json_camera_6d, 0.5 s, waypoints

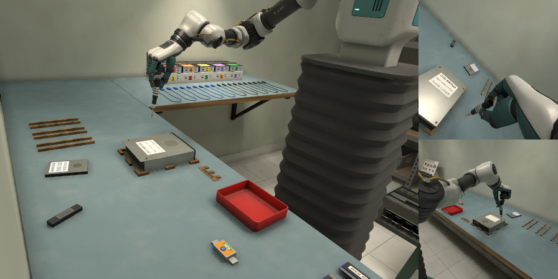R -164 -176 940, -27 89 37, -73 6 -68, 3, tips 18 34 124, 15 62 125, 7 44 66, -9 41 58, -20 39 54. Base. Camera 1226, 9 -91 -40
{"arm": {"position": [-0.164, -0.176, 0.940], "rotation": [0.626, 0.449, -0.637, -0.733, 0.062, -0.677], "gripper": 0.003, "thumb": [0.018, 0.034, 0.124], "index": [0.015, 0.062, 0.125], "middle": [0.007, 0.044, 0.066], "ring": [-0.009, 0.041, 0.058], "little": [-0.020, 0.039, 0.054]}, "base": [0.000, 0.000, 0.000]}

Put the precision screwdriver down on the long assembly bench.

{"arm": {"position": [-0.291, -0.156, 0.975], "rotation": [0.533, 0.818, -0.218, -0.611, 0.194, -0.767], "gripper": 0.000, "thumb": [0.018, 0.045, 0.121], "index": [0.017, 0.050, 0.122], "middle": [0.007, 0.044, 0.066], "ring": [-0.010, 0.041, 0.058], "little": [-0.020, 0.039, 0.054]}, "base": [0.000, 0.000, 0.000]}
